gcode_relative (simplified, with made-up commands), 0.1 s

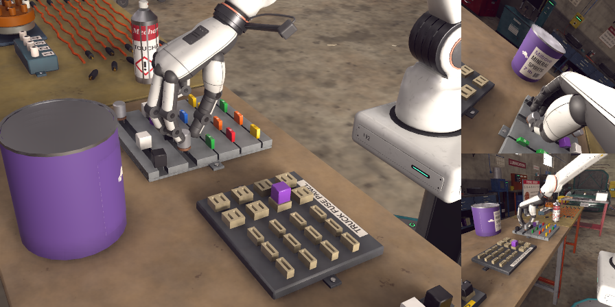R 626 -59 50, 10 -1 -100, 100 0 10, 14, tips 22 50 176, 34 84 177, 9 86 178, -14 59 82, -30 59 74. Base. Camera 1001 733 532, -43 -74 -52, -87 50 2

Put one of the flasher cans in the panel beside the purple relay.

G91 G1 X-5.1 Y10.4 Z15.1 A0.0 B0.0 C0.0 S0.1
M100 (thumb) 0.0 1.1 -0.5
M100 (index) -0.1 -1.0 -0.5
